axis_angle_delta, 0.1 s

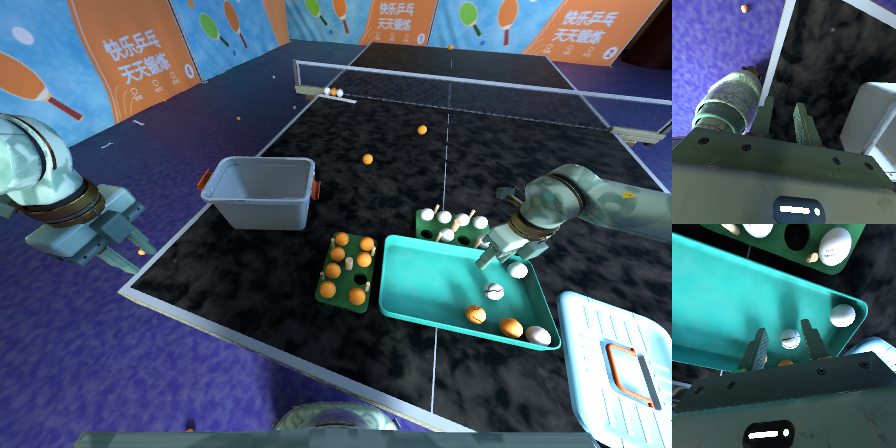R 442 -362 849, 2 -1 -100, 31 -95 1, 46. L 379 348 959, 0 0 -100, 97 -22 0, 30. Base. Head 0 50. Camera 172 0 1300, 64 0 -77, 0 -100 0

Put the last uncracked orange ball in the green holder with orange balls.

right position: -5.6 -0.8 -0.3; rotation: 0.11 0.12 -0.99 4.6
left rotation: 0.51 -0.80 0.31 0.1
base: 0.0 0.0 0.0
